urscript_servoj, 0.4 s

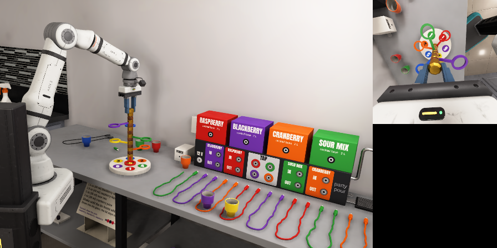R joints 40 16 99 0 65 -93, 445 -318 1162, 1 0 -100, -80 60 -1, 33. Torso joints 558. Base. Camera -1110 -522 1518, 97 -5 -26, -4 -100 5
servoj([0.6912, 0.2727, 1.7202, 0.0030, 1.1400, -1.6221])
rq_move(179)
set_torso([0.558])
set_base([0.000, 0.000, 0.0000])

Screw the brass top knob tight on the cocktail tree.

servoj([0.6935, 0.2693, 1.7250, 0.0051, 1.1391, -0.7124])
rq_move(200)
set_base([0.000, 0.000, 0.0003])
